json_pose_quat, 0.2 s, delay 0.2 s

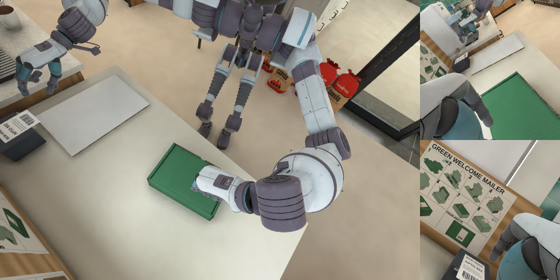R 727 -561 158, 52 -15 -84, 81 -24 54, 29, tips 22 24 153, 22 92 155, 8 54 93. L 830 83 167, 0 -2 -100, 15 99 -2, 11, tips 21 -36 153, 23 -80 155, 8 -54 93. Base. Camera 1017 53 740, -52 -4 -85, -33 93 16
{"right": {"position": [0.727, -0.561, 0.158], "rotation": [0.226, 0.768, 0.576, 0.168], "gripper": 0.029, "thumb": [0.022, 0.024, 0.153], "index": [0.022, 0.092, 0.155], "middle": [0.008, 0.054, 0.093]}, "left": {"position": [0.830, 0.083, 0.167], "rotation": [0.001, 0.073, 0.997, -0.012], "gripper": 0.011, "thumb": [0.021, -0.036, 0.153], "index": [0.023, -0.080, 0.155], "middle": [0.008, -0.054, 0.093]}, "base": [0.000, 0.000, 0.000]}

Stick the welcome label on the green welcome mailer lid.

{"right": {"position": [0.734, -0.564, 0.139], "rotation": [0.248, 0.764, 0.568, 0.180], "gripper": 0.026, "thumb": [0.022, 0.027, 0.153], "index": [0.022, 0.088, 0.155]}, "left": {"position": [0.829, 0.083, 0.167], "index": [0.022, -0.081, 0.155]}}
